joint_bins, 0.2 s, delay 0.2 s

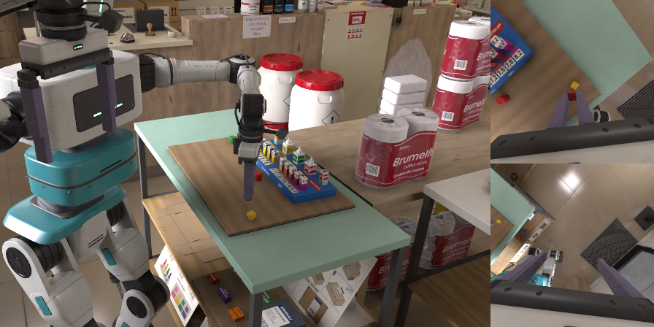R joints -20 142 43 74 -44 111 -158, 410 -332 457, 0 0 -100, 0 -100 0, 128. L joints 88 50 -90 108 -92 88 79, 439 215 91, 0 -1 -100, 35 -94 1, 19. Torso joints 339. Base. Camera 986 -836 788, -42 79 -45, 87 49 3

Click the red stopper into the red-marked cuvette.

128 128 128 128 128 128 128 255 129 136 131 102 128 131 115 24 128 128 128 128
